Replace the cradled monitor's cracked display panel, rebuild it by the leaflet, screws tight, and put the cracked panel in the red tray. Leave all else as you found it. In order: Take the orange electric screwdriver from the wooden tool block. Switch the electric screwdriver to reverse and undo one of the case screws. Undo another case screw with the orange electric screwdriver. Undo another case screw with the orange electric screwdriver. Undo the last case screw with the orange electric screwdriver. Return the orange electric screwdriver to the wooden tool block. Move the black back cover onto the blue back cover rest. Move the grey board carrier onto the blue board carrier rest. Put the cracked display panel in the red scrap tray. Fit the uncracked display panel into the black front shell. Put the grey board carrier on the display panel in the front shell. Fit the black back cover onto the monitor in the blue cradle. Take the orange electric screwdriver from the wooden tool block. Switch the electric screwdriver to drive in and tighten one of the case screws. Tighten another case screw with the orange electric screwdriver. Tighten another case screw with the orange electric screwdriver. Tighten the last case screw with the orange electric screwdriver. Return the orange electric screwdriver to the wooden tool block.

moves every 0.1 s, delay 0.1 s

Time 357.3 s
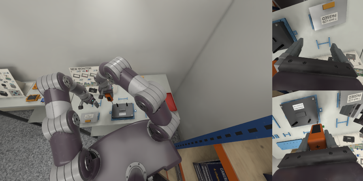C557 R443679351500600501400500492046e482573319 L404699341500600501406500534094e417582309

hold
hold
hold
hold
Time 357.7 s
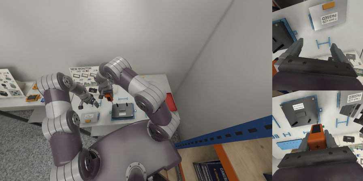C557 R443679351500600501400500492046e482573319 L404699341500600501406500534094e417582309

hold
hold
hold
hold
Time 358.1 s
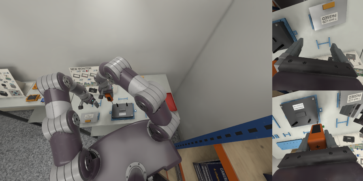C557 R443679351500600501400500492046e482573319 L404699341500600501406500534094e417582309

hold
hold
hold
hold
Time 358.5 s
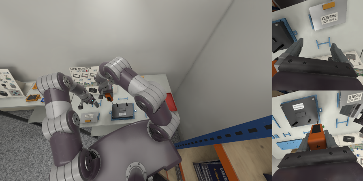C557 R443679351500600501400500492046e482573319 L404699341500600501406500534094e417582309

hold
hold
hold
hold
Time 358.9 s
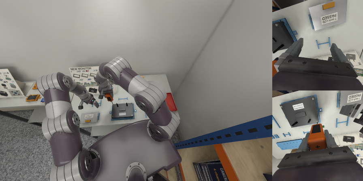C557 R443679351500600501400500492046e482573319 L404699341500600501406500534094e417582309

hold
hold
hold
hold
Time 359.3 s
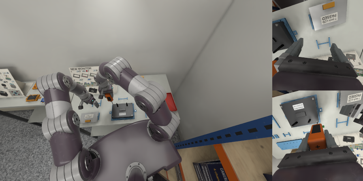C557 R443679351500600501400500492046e482573319 L404699341500600501406500534094e417582309

hold
hold
hold
hold
